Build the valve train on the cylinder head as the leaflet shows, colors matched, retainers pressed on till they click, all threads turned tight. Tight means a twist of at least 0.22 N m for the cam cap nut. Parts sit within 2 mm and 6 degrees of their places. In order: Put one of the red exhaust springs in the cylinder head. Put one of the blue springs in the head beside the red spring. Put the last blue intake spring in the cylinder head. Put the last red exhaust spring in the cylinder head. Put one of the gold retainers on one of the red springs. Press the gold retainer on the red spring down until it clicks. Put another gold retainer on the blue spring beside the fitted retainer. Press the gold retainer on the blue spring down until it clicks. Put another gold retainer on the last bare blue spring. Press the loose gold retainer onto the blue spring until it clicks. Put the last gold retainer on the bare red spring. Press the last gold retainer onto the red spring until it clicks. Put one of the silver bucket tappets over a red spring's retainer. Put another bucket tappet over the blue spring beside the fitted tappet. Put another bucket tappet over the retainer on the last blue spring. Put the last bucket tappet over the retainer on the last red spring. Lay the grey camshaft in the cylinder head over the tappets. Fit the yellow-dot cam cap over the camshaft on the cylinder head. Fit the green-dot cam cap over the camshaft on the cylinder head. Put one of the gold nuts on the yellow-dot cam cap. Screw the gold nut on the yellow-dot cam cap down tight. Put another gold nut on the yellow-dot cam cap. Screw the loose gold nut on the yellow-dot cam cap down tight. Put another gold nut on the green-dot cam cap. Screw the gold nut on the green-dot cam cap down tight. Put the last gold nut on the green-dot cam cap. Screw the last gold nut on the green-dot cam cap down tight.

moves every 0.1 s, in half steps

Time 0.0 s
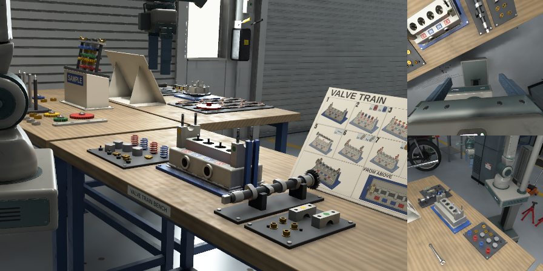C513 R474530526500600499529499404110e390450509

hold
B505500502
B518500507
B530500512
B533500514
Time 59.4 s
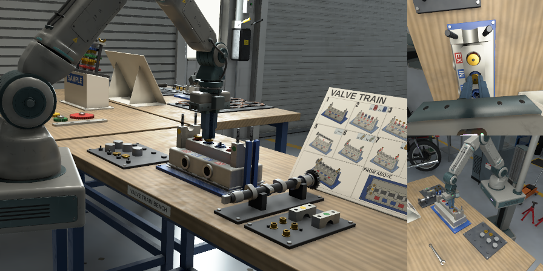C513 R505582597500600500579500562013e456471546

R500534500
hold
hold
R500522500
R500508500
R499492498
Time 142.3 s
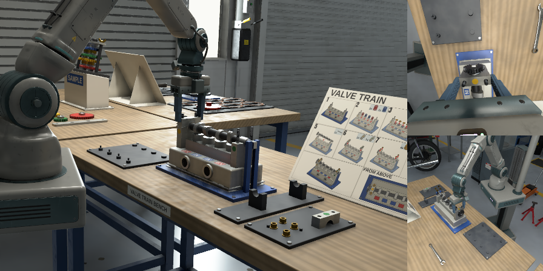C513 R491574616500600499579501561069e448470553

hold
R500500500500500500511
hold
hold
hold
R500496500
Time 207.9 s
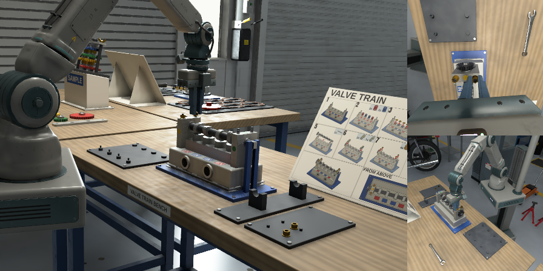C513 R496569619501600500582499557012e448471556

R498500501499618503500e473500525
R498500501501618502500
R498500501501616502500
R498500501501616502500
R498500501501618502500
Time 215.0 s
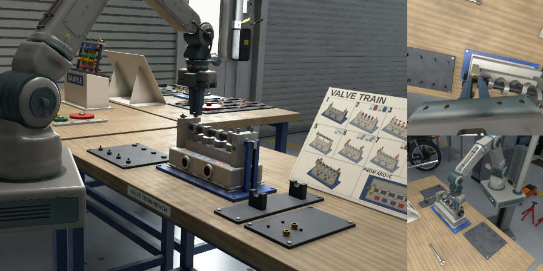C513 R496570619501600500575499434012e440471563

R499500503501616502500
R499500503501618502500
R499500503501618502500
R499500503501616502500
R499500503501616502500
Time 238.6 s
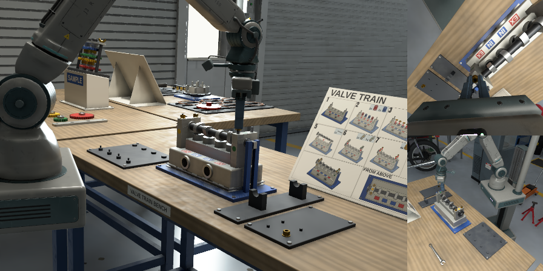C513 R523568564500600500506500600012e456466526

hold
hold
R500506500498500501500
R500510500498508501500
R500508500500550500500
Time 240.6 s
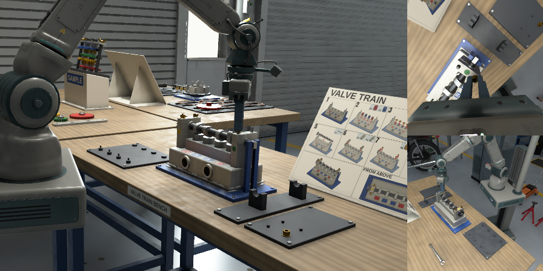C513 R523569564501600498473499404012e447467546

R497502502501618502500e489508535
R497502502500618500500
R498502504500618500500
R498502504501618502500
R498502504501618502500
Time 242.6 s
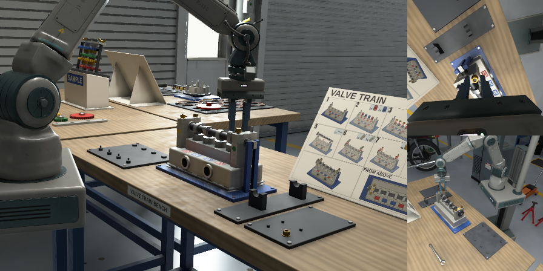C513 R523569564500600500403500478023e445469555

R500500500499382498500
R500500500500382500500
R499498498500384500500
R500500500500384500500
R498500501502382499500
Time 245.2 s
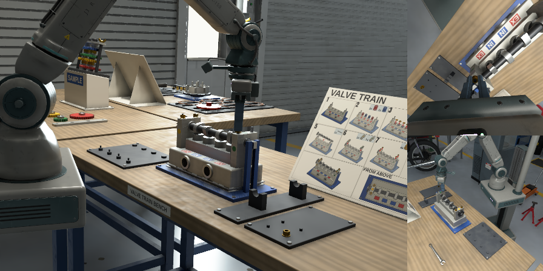C513 R523569564499600500506500600012e456466525

R500502500500550500500
R500502500500598500500
R500502500500616500500
R500502500500618500500e485496531
R499502498500616500500
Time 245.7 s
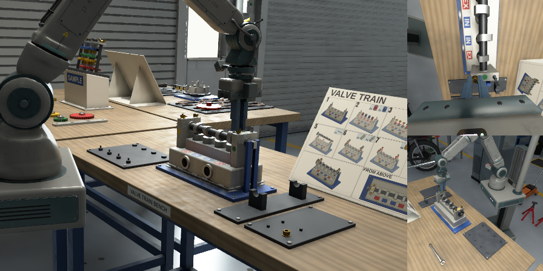C513 R523569564501600501583499556012e454465531

R499502498499616503500
R499502498499618503500
R499502498499618503500
R499502498499616503500
R499502498499616503500
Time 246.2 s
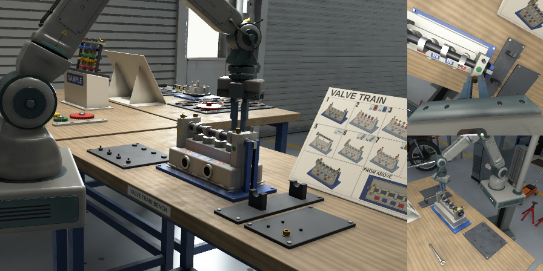C513 R523569564500600500587500451012e451465537

R496502498501618502500
R496502498501618502500
R497502499499616503500e490506533
R497502499499616503500
R496502500499618503500
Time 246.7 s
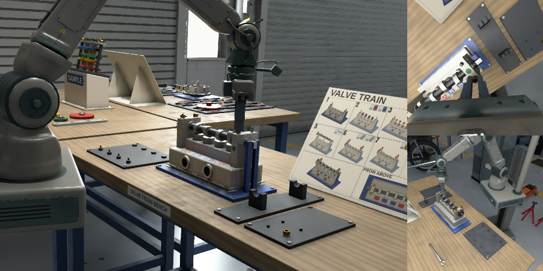C513 R523569564501600499495499400012e448466545

R496502500502618503500
R497502502502616503500
R497502502501616502500
R497502502501616502500
R497502502502618503500e490514540
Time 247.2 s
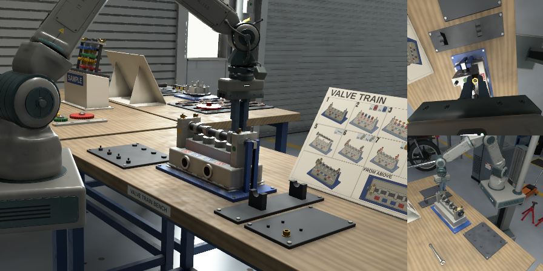C513 R523569563500600500408500460012e446468552

R498502504502618503500
R498502504499614503500
R498502504499598503500
R498502504501578502500
R498502504501550502500
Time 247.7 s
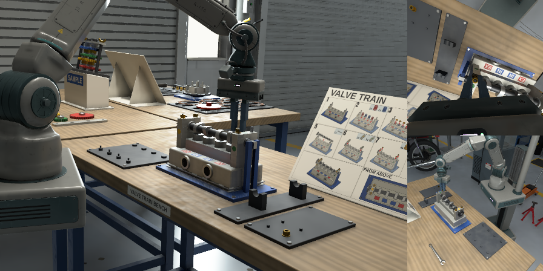C513 R523569563500600500412500548012e443472561

R499502503501528502511
hold
R501502502500502500500
R500500500500500500500
R501500497
hold
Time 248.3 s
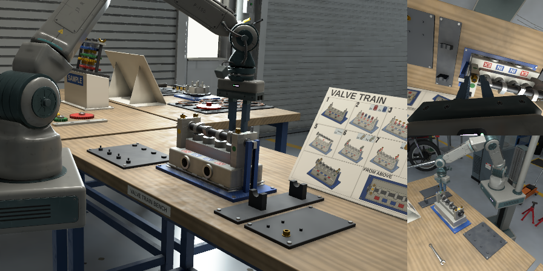C513 R523569564500600500416500555023e443472562

hold
hold
R500500500500450500500
R500500500499402498500
R500498500501386497500
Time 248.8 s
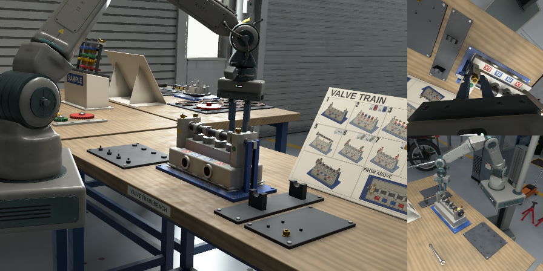C513 R523569564500600500402500521023e444471559

R498498501502384499500
R499500498500382500500
R502500499499382498500
R500500500499382498500
R498498501499384498500
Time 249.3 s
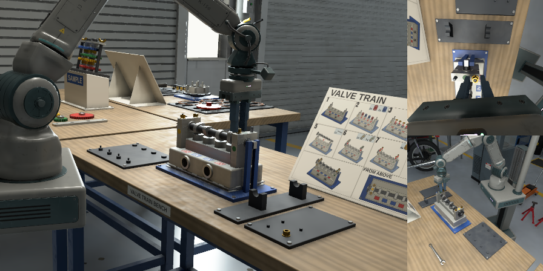C513 R523569564500600499438500422023e447468550

R498498501500384500500
R500500500500382500500
R500500500502382499500
R500500500502384499500
R499500498499384498500
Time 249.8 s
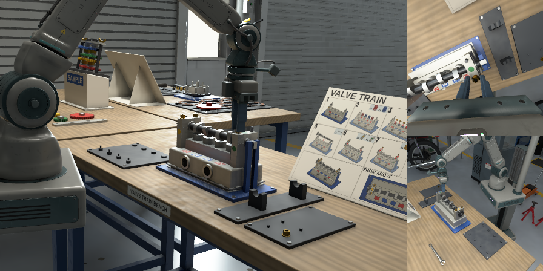C513 R523569564500600500532500405023e449466541

R500500500499384498500e505498482
R500500500499382498500
R500498500500382500500
R501498497500384500500
R500500500499384498500
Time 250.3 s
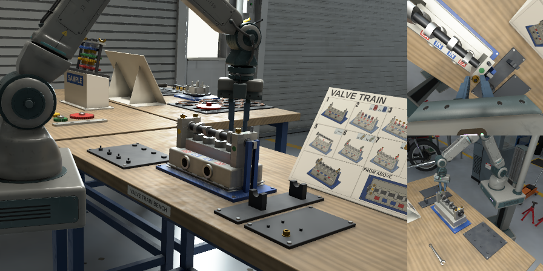C513 R523569564500600500600500497023e452466535

R500500500499384498500
R500500500500382500500
R501500497500382500500
R499500498500386500500
R498500501500402500500
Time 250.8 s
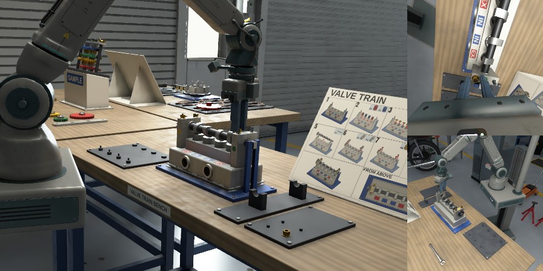C513 R523569564500600500547500588023e455466528

R500500500502422499500
R502502499502450499500
R499500498500472500477
hold
R500500500500498500500
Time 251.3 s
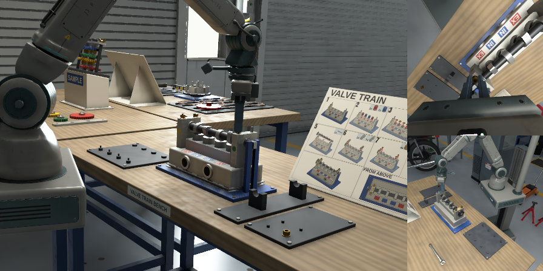C513 R523569564500600500506500600012e456466525

hold
hold
hold
R500500500500550500500
R500500500500598500500
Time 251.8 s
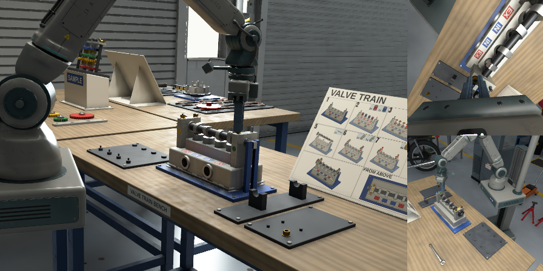C513 R523569564500600500531500595012e456466526

R500500500500616500500
R499500498501616502500
R499500498501616502500e486496530
R499500498501618502500
R499500498499618503500
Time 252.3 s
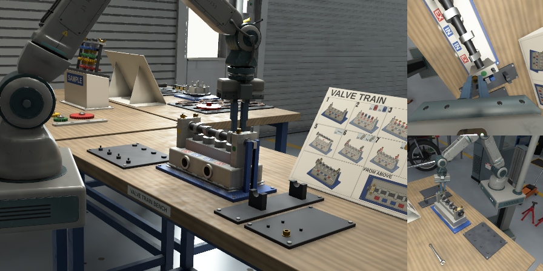C513 R523569564501600501599499515012e452465534

R499500498499616503500
R499500498499616503500
R499500498499618503500
R497500499501618502500
R497500499501616502500
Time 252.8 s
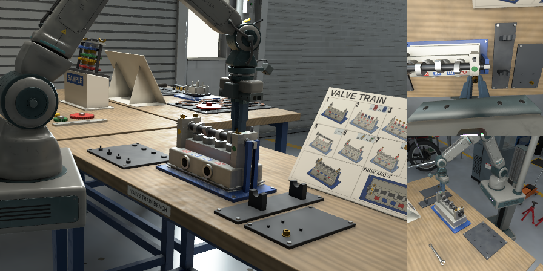C513 R523569564501600500566500425012e450466540

R497500499499616503500
R496500500499618503500
R496500500501618502500e488506534
R496500500502616503500
R497500502502616503500
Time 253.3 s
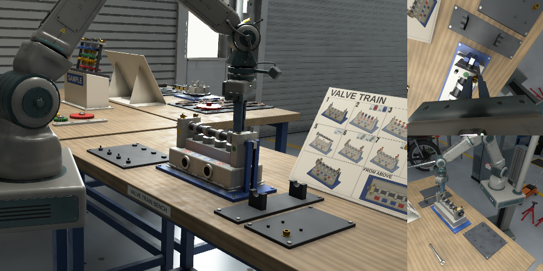C513 R523569564500600500452500412012e447467548

R497500502501616502500
R497500502501616502500
R497500502501618502500
R498500504501618502500
R498500504502614503500
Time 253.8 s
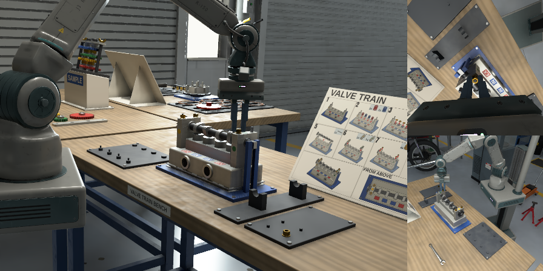C513 R523569563500600500400500504012e444469556

R498500504502598503500e492516536
R498500504501578502500
R498500504500550500500
R499500503500528500511
R499500503501512502500
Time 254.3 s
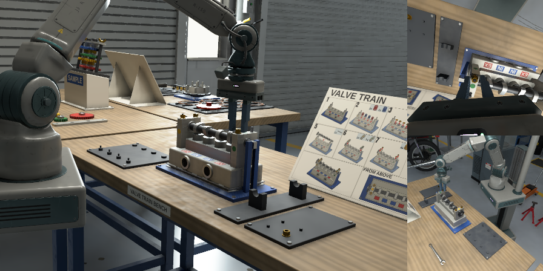C513 R523569564500600500416500554023e443472563

hold
hold
R501500497499450498500
R500500500499400498500
R499500498500384500500
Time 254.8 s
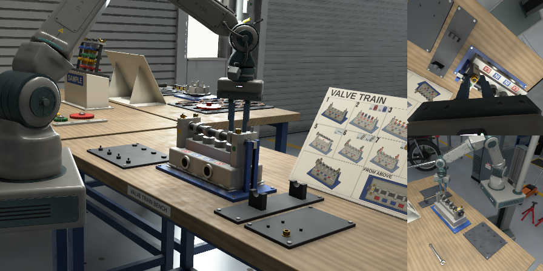C513 R523570564500600500401500510023e444471559

R502500499500384500500
R500500500499384498500
R500498500501382497500
R499498498502382499500
R500500500500384500500
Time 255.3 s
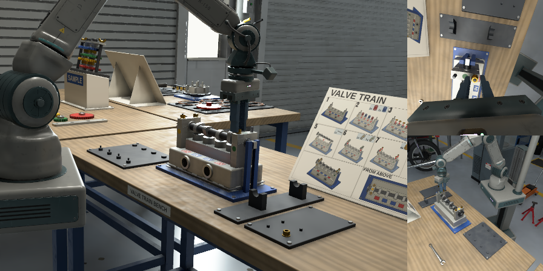C513 R523569564500600500446500416023e447467550

R500500500499384498500
R500500500499382498500
R500500500500382500500
R500500500500384500500
R500500500500384500500
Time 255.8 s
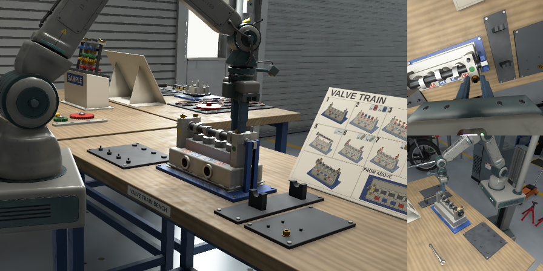C513 R523570564500600500542500409023e450466542

R498498501499384498500
R500500500501382497500e506498480
R500500500500382500500
R500500500500384500500
R500500500500384500500
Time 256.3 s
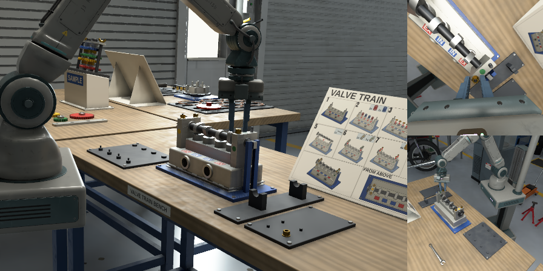C513 R523570564500600500600500508023e452466535

R499500498499382498500
R500500500501382497500
R500500500500384500500
R500500500500388500500
R500500500500402500500
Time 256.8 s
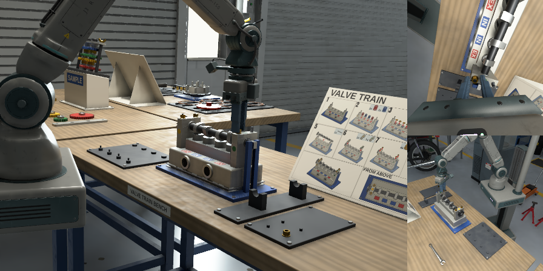C513 R523570564500600500539500592023e455466528

R499500498500422500500
R501500497500448500500
R499500498500472500477
R500500500500488500500
hold
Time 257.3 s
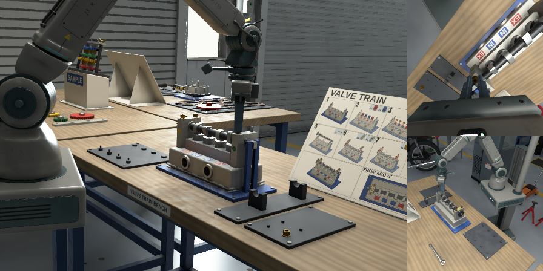C513 R523570564500600500505500600012e457466525

hold
hold
hold
R500500500500550500500
R500500500500600500500
R500500500500616500500
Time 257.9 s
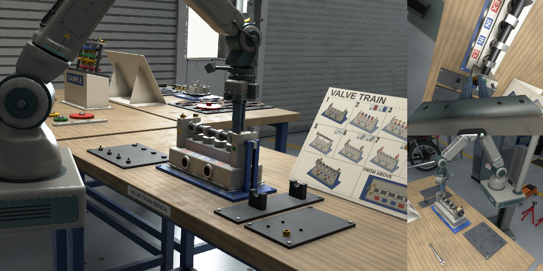C513 R523570564500600500551500586012e456466528

R500500500500616500500e483496530
R499500498500616500500
R499500498500618500500
R499500498501618502500
R499500498501616502500
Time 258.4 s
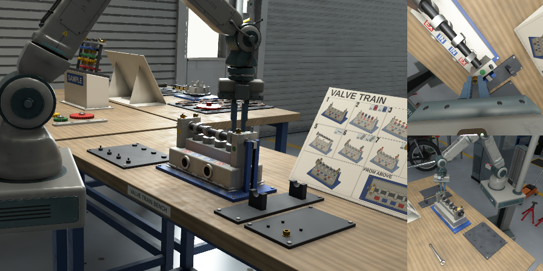C513 R523570564501600501600499493012e452466535

R498500497499616503500
R498500497499618503500
R498500497499618503500
R496500498499616503500
R496500498499616503500e488504534
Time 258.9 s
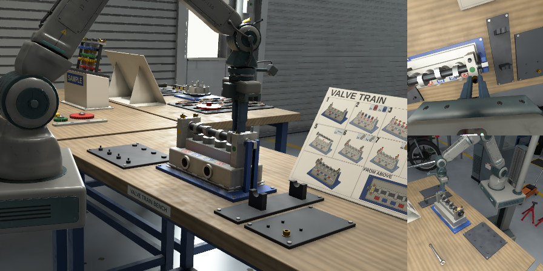C513 R523570564501600500548499412012e450466541

R497500499501618502500
R496500500501618502500
R496500500502616503500
R497500502502616503500
R497500502499616503500
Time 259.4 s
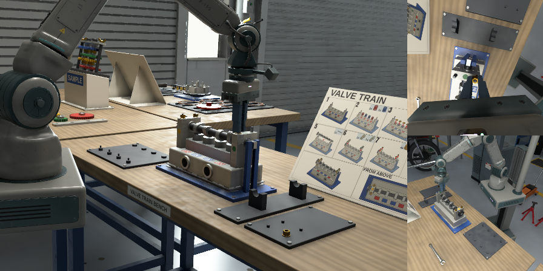C513 R523570563500600500434500425012e447467549

R497500502499616503500
R497500502501618502500
R498500504501618502500e489514538
R498500504501614502500
R498500504501598502500
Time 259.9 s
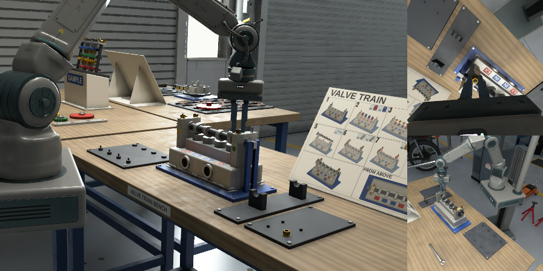C513 R523570563500600499401500514012e444471559

R499500506501578502500
R499500506501550502500
R500500504501528502511
hold
hold
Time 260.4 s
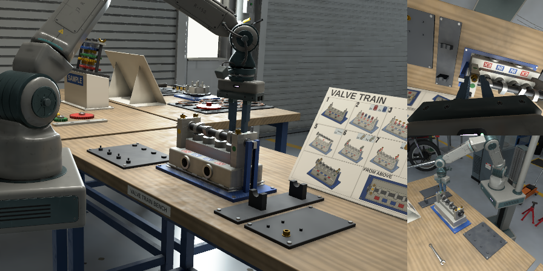C513 R523570564500600500416500555023e443472562

R499500498500500500500
R501500497
hold
hold
hold
hold
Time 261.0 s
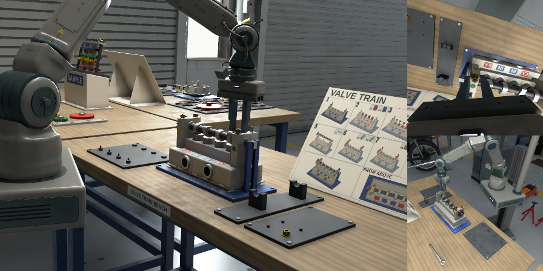C513 R523570564500600500416500555023e443472562

R499500498500450500500
R499500498502402499500
R499500498502384499500
R500500500499384498500
R501500502499384498500
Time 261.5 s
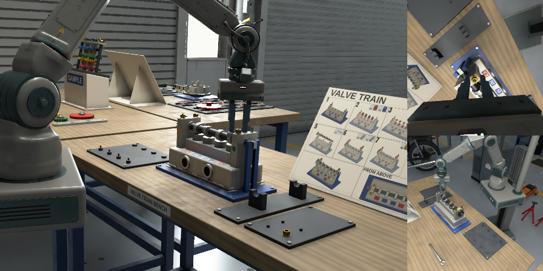C513 R523570564500600500403499478023e445469555

R501498502501382497500
R500498500502382499500
R497498499500384500500e506494477
R500500500499384498500
R498500501499382498500
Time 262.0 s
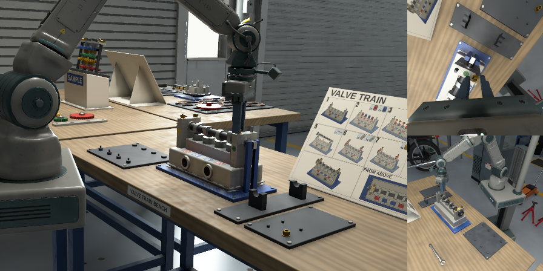C513 R523570564500600500477500403023e448467547

R499500498499382498500
R500500500500384500500
R500500500500384500500
R500500500500384500500
R500500500500382500500
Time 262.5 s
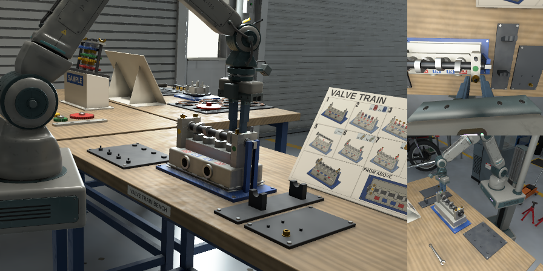C513 R523570564500600500577500436023e450466539

R500498500501382497500
R500500500501384497500
R499500498499384498500
R502500499500384500500
R502500499500384500500
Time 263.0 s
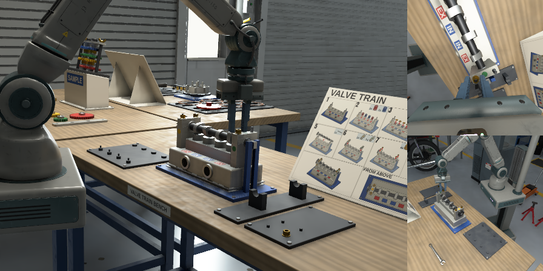C513 R523570564500600500595500530023e453466532

R501500497499382498500
R499500498499386498500
R500500500500402500500
R500500500500422500500e507502488
R500500500500448500500
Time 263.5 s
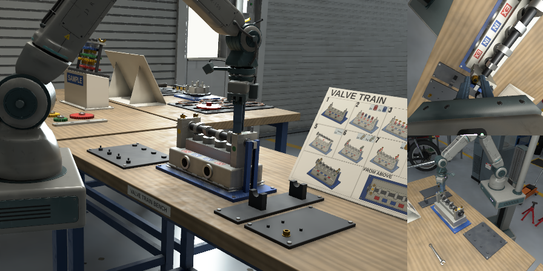C513 R523570564500600500519500598023e456466526

R498500501500472500477
R498500501500488500500
hold
hold
hold
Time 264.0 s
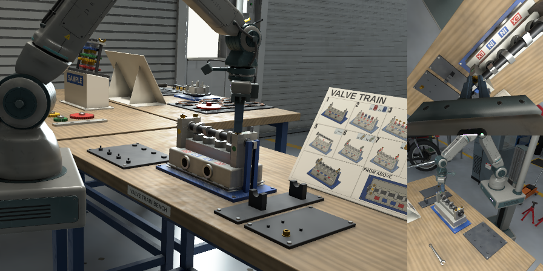C513 R523570564500600500505500600012e456466526

hold
R500500500500546500500
R500500500501594502500
R500500500501610502500
R500500500500610500500
